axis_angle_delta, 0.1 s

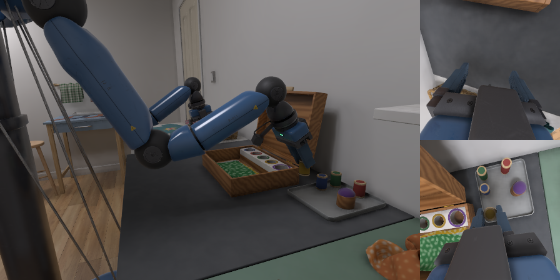R 624 -396 110, 49 -9 -87, -18 -98 0, 29. L 581 130 105, 24 -5 -97, -95 17 -24, 94. Base. Camera 107 -834 332, 44 87 -24, 89 -46 -4

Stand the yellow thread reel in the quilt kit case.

right position: 0.3 3.1 0.8; rotation: 0.55 -0.79 0.26 0.1; gripper: 2.6
left position: 0.0 0.0 0.0
base: 0.0 0.0 0.0
